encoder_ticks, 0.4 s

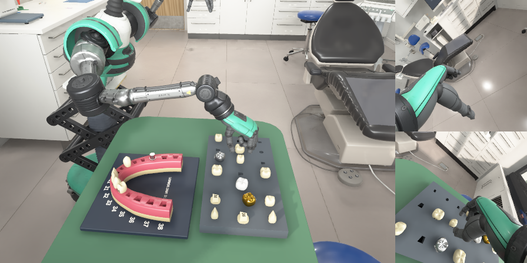R joints 77 72 -49 78 78 -62 0, 631 -495 75, 0 -1 -100, 100 3 0, 20, tips 15 22 124, 15 72 126, 6 43 74, -10 41 66, -21 39 59. L joints 9 76 60 118 87 -105 16, 408 435 279, 0 0 -100, -100 0 0, 96, tips 15 12 123, 21 -106 124, 4 -106 125, -13 -107 122, -28 -104 102. Torso joints 114. Base. Camera 584 -1186 584, -10 83 -55, 99 11 -1
2922,2872,1490,2941,2936,1342,2053,20,15,22,124,15,72,126,6,43,74,-10,41,66,-21,39,59,2145,2908,2727,3394,3037,852,2234,96,15,12,123,21,-106,124,4,-106,125,-13,-107,122,-28,-104,102,114,0,0,2048

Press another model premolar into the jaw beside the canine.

2912,2869,1488,2938,2933,1355,2054,20,15,21,124,15,71,126,6,43,74,-10,41,65,-21,39,59,2145,2908,2727,3394,3037,852,2234,96,15,12,123,21,-106,124,4,-106,125,-13,-107,122,-28,-104,102,114,0,0,2048
